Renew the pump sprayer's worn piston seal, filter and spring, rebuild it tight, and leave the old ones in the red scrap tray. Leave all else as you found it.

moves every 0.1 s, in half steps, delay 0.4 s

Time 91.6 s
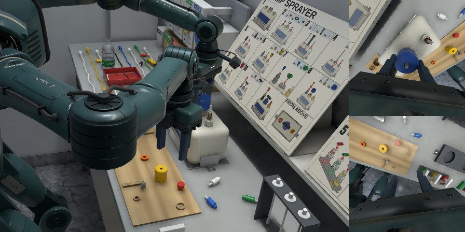C530 R507629431500600500579500439052e482571360 L529635503500600500437500422057e459565528

L496430499
L482436508500508500500e486448522
L462452518500520500500
L437486533500534500500
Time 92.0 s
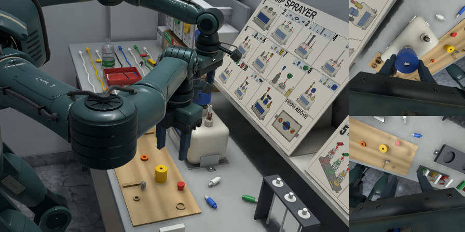C530 R507629431500600500579500439052e482571360 L529629504500600500437500422057e459562528

R501498504 L420522539499544502500
R509494529500502500500 L412548545499548502500
R518488557500504500500 L410562544499548502500
R527484590500506500500 L412574543501546503500e462504571
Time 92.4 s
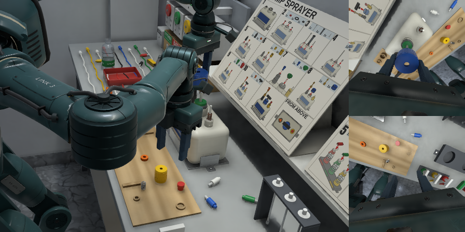C530 R507629431500600500579500439052e482571360 L525617506500600501432501427057e456552534

R533482614500508500500 L416582540501544503500e468514559
R536482625500508500500 L421586537499542502500e472524554
R537484628501508498500 L426594535499540502500e477532547
R537486628501508498500 L438602531499534502500e485556541
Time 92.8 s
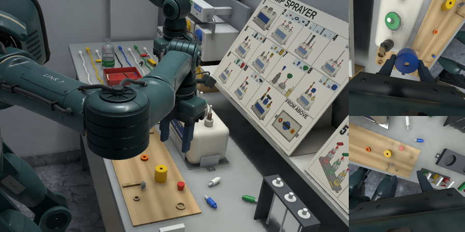C530 R510627439500600500578500438052e486571365 L504627515501600500409501458057e447548554

R537490626501510498500 L449608524499528502500e487584542
R539496627501510498500 L469598514500518500500e495582526
R537504626501508498500 L487582506e504562506
R533522616501508498500 L499554502
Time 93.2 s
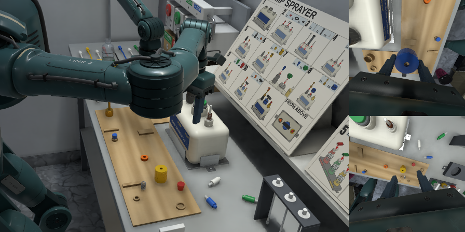C530 R517623466500600500574500433052e498569390 L488647523500600500401500487057e440552566

R530542600501506498500 L499532502
R520556562503504499500 L500514500
R510558525
R506540502
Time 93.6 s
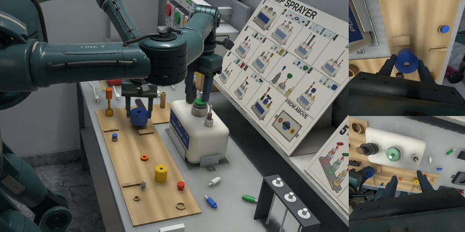C530 R524623493499600499570500428052e500569419 L482666525500600500400500498057e439568571

hold
hold
L500500500
hold
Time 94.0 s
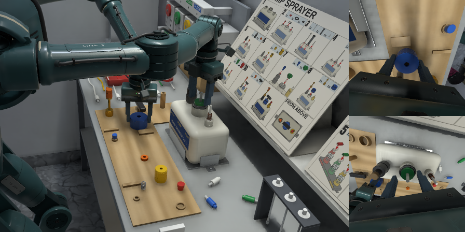C530 R527634504499600500567501426052e496575436 L482669525500600500400500498057e440571571

L500502500
L500504500e496512505
L500506500e495522509
L500500500e501496498
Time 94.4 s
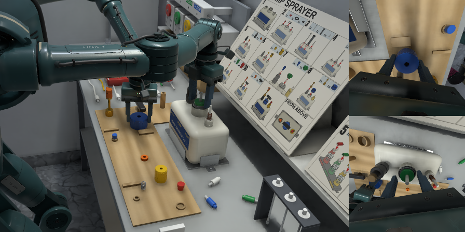C530 R528635504500600500568500426052e496576436 L482669525500600500400500498057e440571570

Le504486495
hold
hold
hold
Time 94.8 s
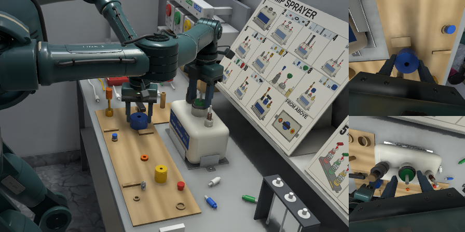C530 R528635504500600500568500426052e496575436 L482669525500600500400500498057e439573571

hold
R502500501
R504500501500500500477
hold
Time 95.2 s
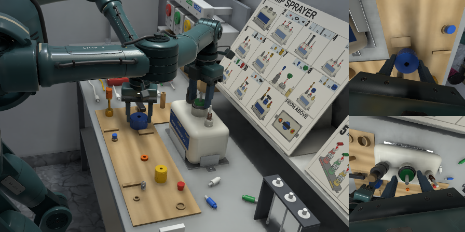C530 R528635504500600500568500426052e496576436 L482669525500600500400500498057e440571571

hold
hold
hold
hold
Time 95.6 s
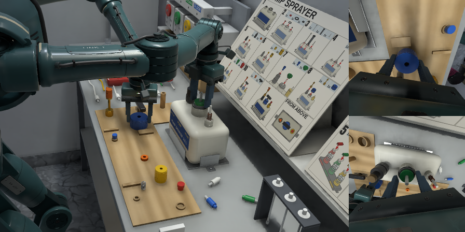C530 R528635504500600500567500426042e496576436 L482669525500600500400500498057e440571571

R500498500 L499500502500500500513
R500480500
R502458501 L500500500
R502440501
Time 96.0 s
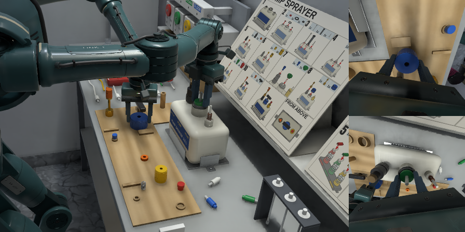C530 R528635504500600500568500426035e496576436 L482669525500600500400500498057e440571571

R499434497
R492440480500504500500
R484456456500510500500 L500496500
R473488427500518500500 L500470500
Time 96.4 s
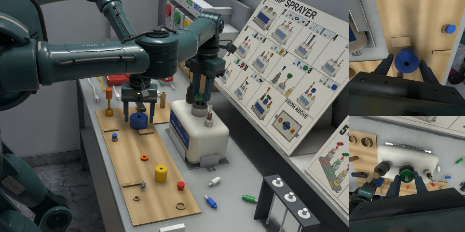C530 R528629504500600500568500426035e496574436 L482669525500600500400500498070e440571571

R464518404499522502500 L503438499500500500462
R460542394499524502500 L507408498e487446506
R460554394499524502500 L518390496
R461562397499524502500 L536384494
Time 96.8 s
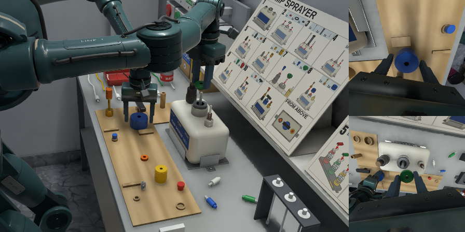C530 R527618500500600500565500424035e498567430 L482669525500600500400500498070e440571571

R462566399499524502500 L554390492
R462570404499522502500 L572400488
R464574406499522502500 L584410486e532472452
R465578409500522500500 L597426484e544482437
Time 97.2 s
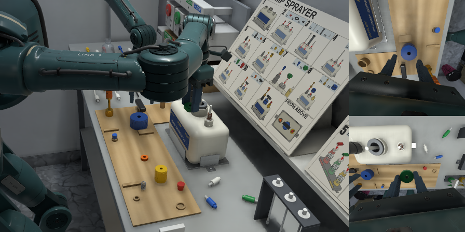C530 R519625478501600501551500414035e500570405 L484651525501600500400501498052e437561572

R467582414500520500500 L604442482e552498425
R470590423500516500500 L600474483e554518422
R474596435500514500500 L588506487
R485586460 L553534494
